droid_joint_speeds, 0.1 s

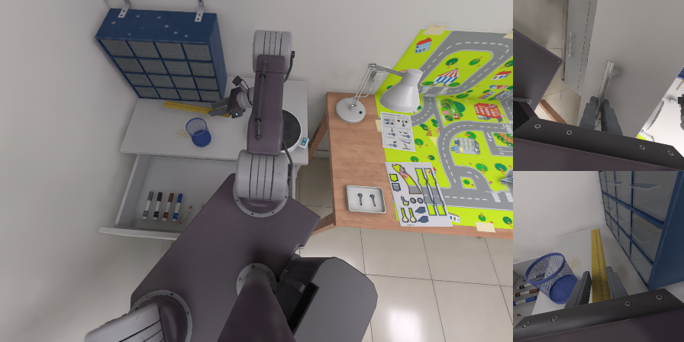R joints 60 68 96 84 61 18, 453 -407 229, 77 41 -49, 46 -89 0, 31. L joints 58 109 116 86 35 -137, 158 59 47, 17 -82 -55, 30 -49 82, 12. Torso joints 718. Camera -26 -48 937, 22 -31 -92, -81 -58 0

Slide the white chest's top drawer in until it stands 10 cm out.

[0.00, 0.04, -0.05, 0.00, 0.00, 0.01, 1.00, 0.00, 0.00, 0.00, 0.01, 0.00, 0.00, 1.00, 0.000]
